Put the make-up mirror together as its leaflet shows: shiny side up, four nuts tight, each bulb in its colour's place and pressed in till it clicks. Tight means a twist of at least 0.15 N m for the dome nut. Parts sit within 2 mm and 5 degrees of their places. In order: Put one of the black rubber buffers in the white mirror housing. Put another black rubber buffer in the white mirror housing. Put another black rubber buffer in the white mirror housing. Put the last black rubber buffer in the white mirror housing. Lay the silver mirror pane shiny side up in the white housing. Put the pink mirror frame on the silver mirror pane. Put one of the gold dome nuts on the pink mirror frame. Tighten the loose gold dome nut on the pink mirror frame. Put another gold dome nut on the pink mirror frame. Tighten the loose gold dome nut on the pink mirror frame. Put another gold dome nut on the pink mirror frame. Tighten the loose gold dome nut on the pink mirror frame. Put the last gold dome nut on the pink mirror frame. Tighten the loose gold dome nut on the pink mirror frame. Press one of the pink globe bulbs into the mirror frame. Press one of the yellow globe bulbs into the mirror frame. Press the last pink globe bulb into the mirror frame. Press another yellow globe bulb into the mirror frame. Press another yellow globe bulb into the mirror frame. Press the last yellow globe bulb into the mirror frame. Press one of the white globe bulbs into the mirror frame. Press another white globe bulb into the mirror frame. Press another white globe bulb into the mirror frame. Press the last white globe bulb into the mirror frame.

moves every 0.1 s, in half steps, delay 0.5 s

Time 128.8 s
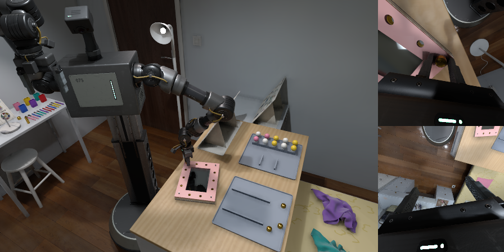C536 R371594437500600500600500499110e319527485 L480769520500600500470500595033e533661502

L500500500500456500500
L500500500500412500500
L500500500500394500500
L500500500500392500500
L500500500500390500500
L500500500500392500500e500500506
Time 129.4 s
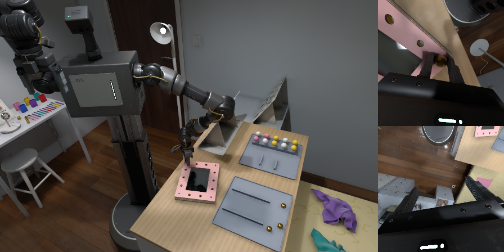C536 R371594437500600500600500499110e319527485 L480769520500600500467500594033e533661502

L498500499500392500500
L498500499500392500500
L500498500500392500500
L500498500500392500500
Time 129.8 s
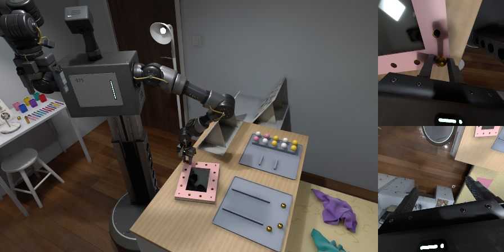C536 R371594437500600500600500499110e319527485 L480769520500600500411500545033e533660505

L500500500501392498500
L500500500501390498500e500500506
L500500500500390500500
L500500500500392500500
